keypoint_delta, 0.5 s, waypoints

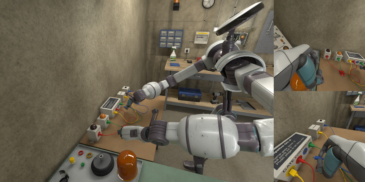R -102 743 1026, -53 85 -3, 14 12 98, 0, tips 25 42 133, 27 69 135, 9 56 79. L -39 573 550, -5 76 64, 100 0 8, 12, tips 24 -36 133, 26 -81 136, 9 -55 93. Base. Camera 803, 0 49 87, 100 1 0

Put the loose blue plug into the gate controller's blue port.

R474521508497500528506501526t501513494i502488494m500500500 L500501500505499500496499499t500500500m500500500 B500500500
